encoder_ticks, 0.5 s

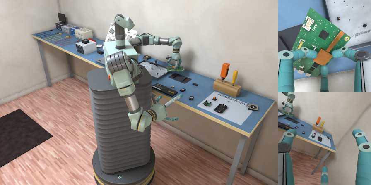R joints 31 136 -108 118 15 96 85, 178 -487 1099, 88 47 -8, 47 -88 -4, 142, tips 0 -82 147, 71 41 147, -71 41 147. L joints 79 44 -79 81 -135 111 135, 566 304 881, 0 0 -100, -71 71 0, 37, tips 0 27 132, 23 -14 131, -22 -13 132. Torso joints 345. Base. Camera -260 -1373 1788, 24 81 -53, 96 -29 -1
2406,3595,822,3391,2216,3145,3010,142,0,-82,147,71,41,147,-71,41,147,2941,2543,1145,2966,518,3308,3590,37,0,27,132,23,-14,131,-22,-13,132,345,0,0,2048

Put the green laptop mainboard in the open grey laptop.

2407,3595,821,3391,2215,3145,3010,142,0,-82,147,71,41,147,-71,41,147,2959,2614,1127,3031,543,3306,3465,23,0,14,126,6,-3,121,-5,-4,122,345,0,0,2048
